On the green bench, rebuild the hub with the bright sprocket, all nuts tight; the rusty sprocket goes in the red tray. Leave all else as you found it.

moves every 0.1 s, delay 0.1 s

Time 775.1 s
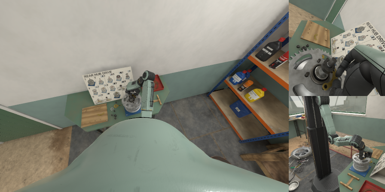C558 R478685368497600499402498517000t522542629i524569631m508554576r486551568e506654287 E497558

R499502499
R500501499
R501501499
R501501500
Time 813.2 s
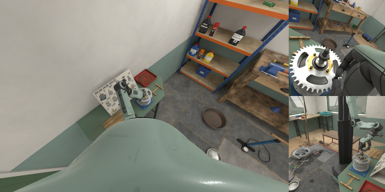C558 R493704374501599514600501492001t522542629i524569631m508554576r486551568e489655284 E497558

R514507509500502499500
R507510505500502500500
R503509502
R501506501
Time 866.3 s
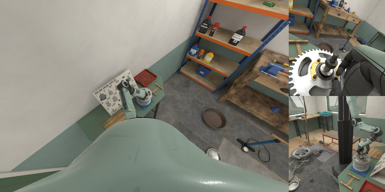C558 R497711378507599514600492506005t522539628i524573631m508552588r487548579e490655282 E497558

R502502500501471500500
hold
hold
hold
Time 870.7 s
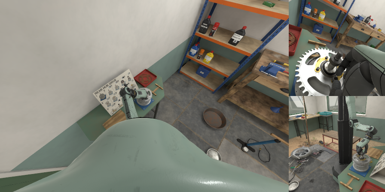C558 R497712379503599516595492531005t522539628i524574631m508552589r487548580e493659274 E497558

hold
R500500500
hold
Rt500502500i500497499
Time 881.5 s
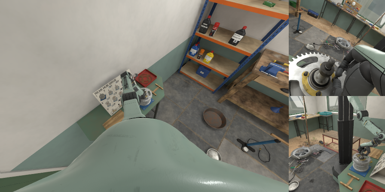C558 R496712378516599504567492426001t522542628i524570632m508554575r486551567e483629318 E497558

R501498499500483500500t500498500i500501499
R500499498500482500500t500497500i500502499m500499502r500500501
R500500499500481500500i499503499m500499506r501498506
R502500499500477499500m500499507r501497508
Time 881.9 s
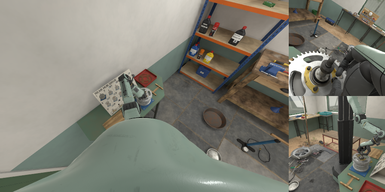C558 R497711379514599507584492447004t522539628i524572630m508553578r486551569e484641306 E497558

R502501499500473499500m500500507r501498508
R501501499501470500500m500500507r500499506
R502501499501467500500m500500503
R503503499501463500500m500500503r500500502
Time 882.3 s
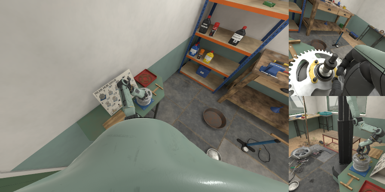C558 R497711379509599513599492490005t522539628i524574630m508553586r487548578e488652289 E497558

R503504499501459500500m500500502
R502503499501470499500r500500501
R500501500501488499500m500500502
hold
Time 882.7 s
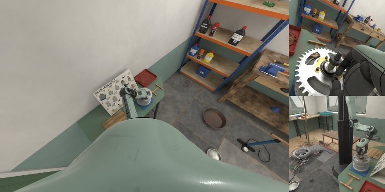C558 R497712379504599516595491531005t522539628i524574630m508553588r487548580e493659274 E497558

hold
hold
R501500499
hold
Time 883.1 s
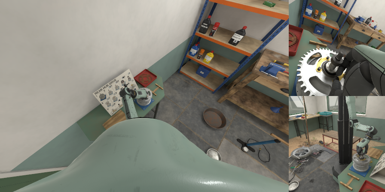C558 R498712378504599516595491531005t522539628i524574630m508553589r487548580e494659274 E497558

R501500499500500501500
hold
hold
hold
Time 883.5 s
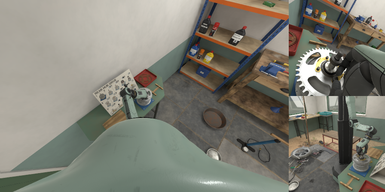C558 R498712378503599516595492531005t522539628i524574630m508553589r487548580e494659273 E497558

hold
R500500500500501500500t500504500i500496500
R500500500500502500500t500505500
R499500500500503500500i500495500
R499500500500507500500t500498500i500495500
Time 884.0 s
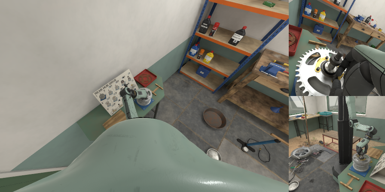C558 R498712378503599516595492529001t522542629i524570630m508553589r487548580e493659274 E497558

R500500500500514500500t501498500i500499500
R499501500500525500500t501502499i501497498m500500499r500500499
R497501500499535500500t501507497i501495496m500499496r500500496
R496500501499537500500t501505498i501496498
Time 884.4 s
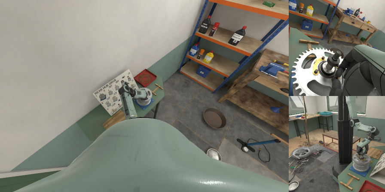C558 R497712378508599515600492500001t522541628i525569630m508553589r487548579e488653287 E497558

R497500502499534500500m500500496r500500496
R498499502499531500500t500505498i501494497m500500496r500500497
R499499502499527500500m500500496r500500497
R499500502500521500500t501507497i501492496m500500496r500501497
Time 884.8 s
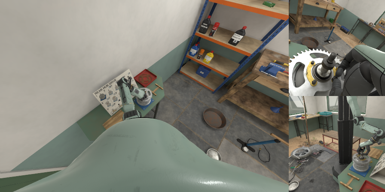C558 R497712378514599509587492452000t522542628i524569630m508552583r487548574e484641305 E497558

R499500502500518500500m500500496r500501497
R499500501500517501500t501508497i502491496r500501497
R500500502500517501500m500501497r500501497
R501500502499515501500t501508496
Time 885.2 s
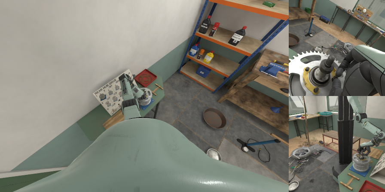C558 R496712378516599505571492430000t522542628i525569631m508552579r487549570e483631317 E497558

R501500501m500501498r500501498
R501500501500502500500
hold
Rm500501499r499501499
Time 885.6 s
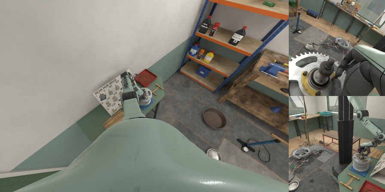C558 R496712378517599503563492423000t523542629i525569631m508553576r487551568e483626321 E497558

Rt500505498i500494497r500501500
R501498501t500501500i500499500m500500501r500500501
R501497501500497501500t500499500i500501500m500499501r501499501
R501498501500490501500r500499500
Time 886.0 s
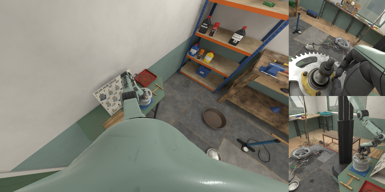C558 R496712378516599503563492423000t522542629i524569631m508554576r487551568e484628319 E497558

R501499499500484500500t500498500i500501500
R500499498500482499500t500497500i500504500m500499505r500499504
R500500498500482499500t500498500m500500507r500499506
R500500499500480500500i499502500m500500507r500500508
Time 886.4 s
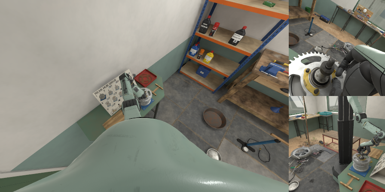C558 R497711378515599506580492440004t522540629i524572631m508552580r487550570e484639308 E497558

R501500499501475500500m500500507r500499507
R502501499501471500500m499500506r500499505
R502501498500469499500m499500503r500499503
R502502499501466499500m500500502
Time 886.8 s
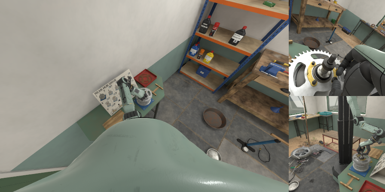C558 R497711378511599511597492476005t522539629i524574631m508553588r487548579e487651291 E497558

R502504500501461500500
R502503500501461500500m500500501
R502501500501477500500
R501501500501493500500
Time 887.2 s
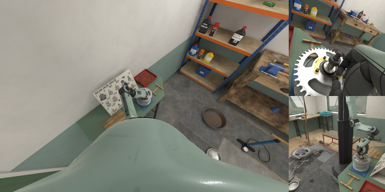C558 R498712378504599515595492529005t522539629i524574631m508552589r487548579e493659274 E497558

R500502501
hold
R500500500
hold
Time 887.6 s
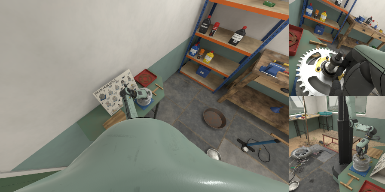C558 R498712378503599516595492531005t522539629i524573631m508552589r487548579e494659273 E497558

hold
hold
R499500501
hold
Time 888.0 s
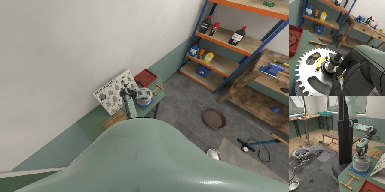C558 R498712378503599516595492531005t522539629i524574631m508552589r487548579e494659273 E497558

hold
Ri500499499
Rt500504500i501495500
R500501500500501500500t500505500
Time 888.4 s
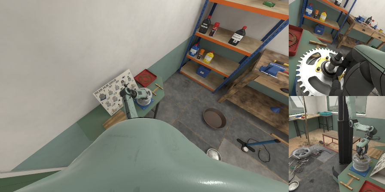C558 R497712379503599516595492531005t522539629i524573631m508552589r487548579e494659274 E497558

R500501500500502500500i501495500
R499500500500503500500t500499500
R499500500500507500500t500502499i500496498m500500499
R499500500500514500500t501505497i501493496m500500496r500500497
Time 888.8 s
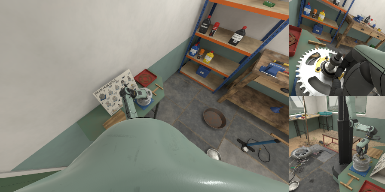C558 R497712379504599516596492527000t522542629i525569632m508552589r487548579e493658276 E497558

R498500500499525500500t501508496i501491495r500500496
R497501500499534500500i502491495m500500496
R497500501500536500500t501509496i502490495m500500496r500500497
R497500501500533500500m500500496r500500497
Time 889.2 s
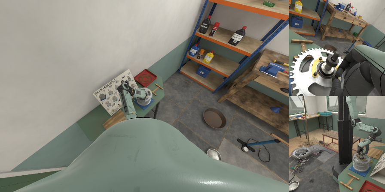C558 R497712378510599513599492486000t522542628i524569631m508553585r487548576e487651292 E497558

R497500501499531500500m500500496r500500497
R498500501499527500500m500500496r500501497
R498500502499522501500m500500496r500501497
R499500501500518501500
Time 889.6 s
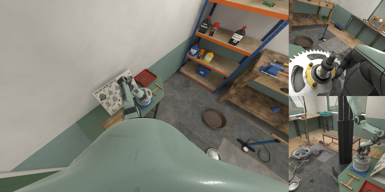C558 R496712378515599508583491446000t522542629i524569631m508553579r487549572e484639308 E497558

R499500501500516501500m500501498r500501497
R499500502500516500500
R499500501499515500500
R500500501499509501500m500501499r500502499
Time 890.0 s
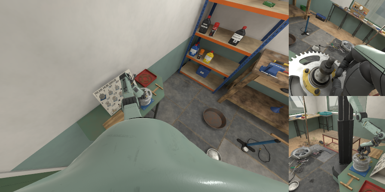C558 R496712378517599504567492426000t522542629i524569631m508554577r487550568e483627320 E497558

R500500501500503501500
hold
hold
hold
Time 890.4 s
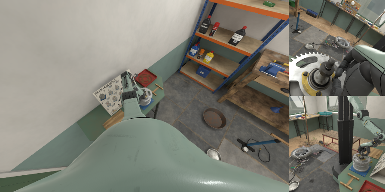C558 R496712379516599503563492423000t522542629i524569631m508554576r487552567e483626321 E497558

R500499500t501506497i501493496
R500498500500499500500t500502499i500498499
R500497500500492500500t500499500i500501500
R500497500500485500500
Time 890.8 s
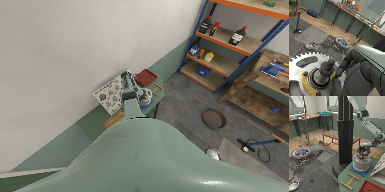C558 R496712378516599503565492424000t522543629i524570632m508554576r487552567e484630317 E497558

R501499499500483500500t500498500
R501500499500482499500t500497500i500503500m500499503r500499502
R501500499500481499500t500497500i499504499m500498508r500497507
R501500499501476500500t500499500m500498509r500497508
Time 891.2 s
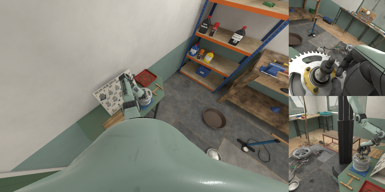C558 R497711379514599507583492444004t522540629i524572631m508554578r487551569e484641306 E497558

R502500498501472500500m500499508r500498508
R502501498501470499500m500500503r500499505
R502502499501467499500i500499500m500500503r500500503
R502503499500462500500m500500503r500500502
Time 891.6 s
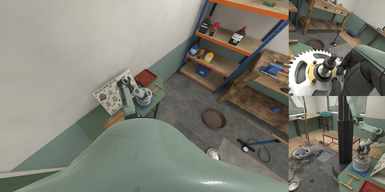C558 R497711379510599513598492484005t522539629i524574631m508552586r487548578e488653288 E497558

R502504500500459500500
R502502500501472500500m500501502
R500501499501489500500
R499501501501498500500
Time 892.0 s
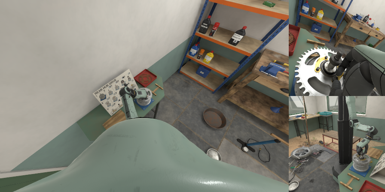C558 R497712379503599516595492531004t522540629i524573631m508552589r487548580e493659274 E497558

hold
hold
R501500499
Rt500502500i500497500
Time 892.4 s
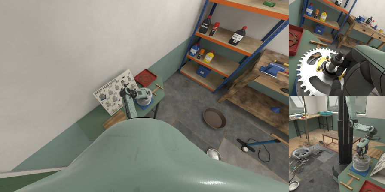C558 R497712378503599516595492531004t522540629i524573631m508553590r487548580e494659273 E497558

R500500500500501500500t501504500i501495500
R499501501500502500500i501495500
Rt500504500i501495500
R500500500500504500500t500500499i500498499
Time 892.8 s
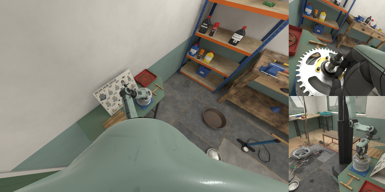C558 R497712378504599516595492529000t522542629i525570631m508553590r487548580e493659274 E497558

R500500500500509500500t501503498i501495497m500500498r500500498
R498501500500517500500t501507496i501492495m500499496r500500496
R497500500500527500500t501508496i501491495
R497500501499535500500m500500496r500500496
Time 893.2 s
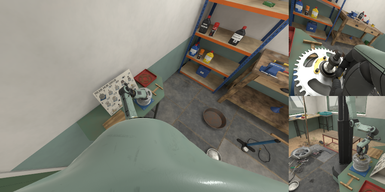C558 R497712378507599516599492510000t522542629i524569631m508552587r487548577e489655283 E497558

R497500501499536500500m500500496r500500497
R497500501500533500500m500500496r500500497
R498500501500530500500m500500496r500501497
R498500501499525501500
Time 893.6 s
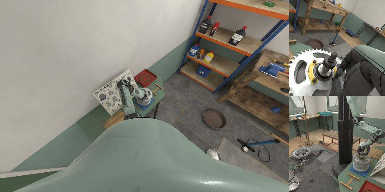C558 R497712378514598511591492460000t522542629i524569631m508552582r487548573e484644302 E497558

R498500501499520501500m500500496r500501497
R498500501499517500500
R499500501500516500500m500501497r500501497
R499500502500517501500
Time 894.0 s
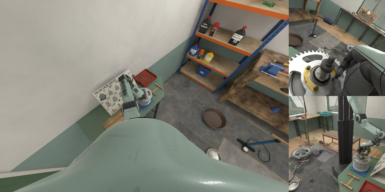C558 R496712378516599505575491434000t522542629i524569631m508552578r487550569e483633314 E497558

R499500501500514501500
R499500501500507500500m500501499r499502499
R500500501
hold
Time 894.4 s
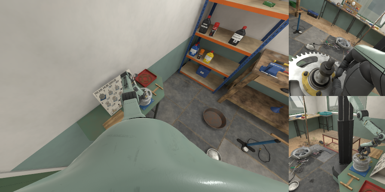C558 R496712378517599503563492423000t522542629i524569631m508554576r486552567e483626321 E497558

R500500500500500501500
hold
hold
R500499500t500505498i501495497
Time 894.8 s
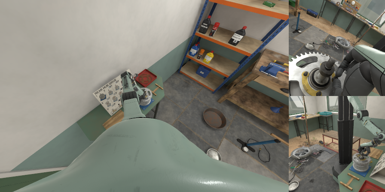C558 R496712378516599503563492423001t522542629i524569631m508554576r486552567e483626321 E497558

R500497500500499500500t500501500i500499500
R500497500500492500500t500499500i500501500
R501498500500485499500
R501499499500483499500t500498500i500501499
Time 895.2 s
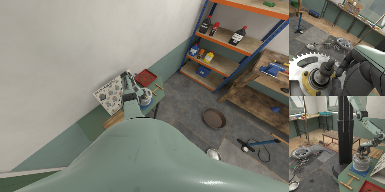C558 R496711378515599504569492428001t522542629i524570631m508554576r486552567e484633315 E497558

R500499499500482500500t500497500i499504500m500499504r500498503
R501500499500481500500t500498500m500500507r500499506
R502500499500476499500i500502500m500500507r501499506
R502501499500472499500m500500507r501499507
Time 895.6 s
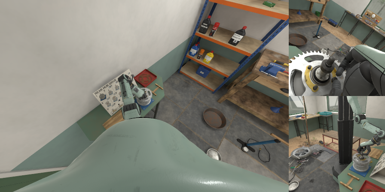C558 R497711378514599508587492451005t522539629i524574631m508553581r486551571e485644302 E497558

R501501498501470500500m500499506r500499506
R501501499501467500500m500499505r500498505
R502503499501462500500m500500502
R503504500501459500500m500500502
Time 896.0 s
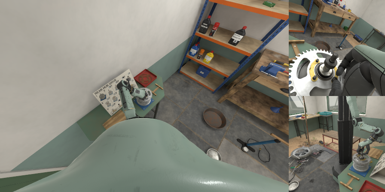C558 R497711379508599513600492498005t522539629i524574631m508552588r486549579e490655283 E497558

R503503499501472500500r500500501
R500501500501489500500
hold
hold
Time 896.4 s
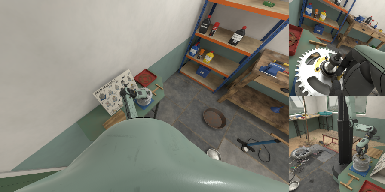C558 R497712379503599516594492532005t522539629i524574631m508552590r487548580e493659274 E497558

hold
hold
R502500499
hold
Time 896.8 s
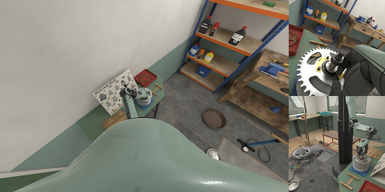C558 R497712379503599516595492531005t522539629i524574631m508552590r487549580e494659273 E497558

hold
hold
hold
R500500500500501500500t500501500i500499500
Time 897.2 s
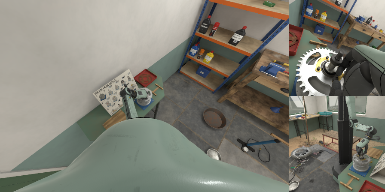C558 R498712378503599516595492531005t522539629i524574631m508552590r487549580e494659273 E497558

R500500500500502500500t500504500i500495500
Rt500505500
R500500500500502500500i501495500
R500500500500507500500t500499500i501495500
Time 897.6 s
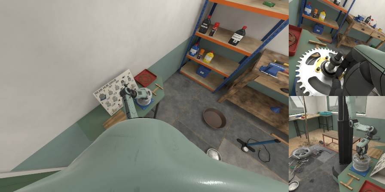C558 R498712378503599516595492529000t522542629i524570631m508552590r487549580e493659274 E497558

R500501500500514500500t501502498i501497498m500500499r500500499
R499501500500525500500t501505496i501494496m500500496r500500496
R497501500499534500500t501509496i501493495
R496500501499536500500m500500496r500500496
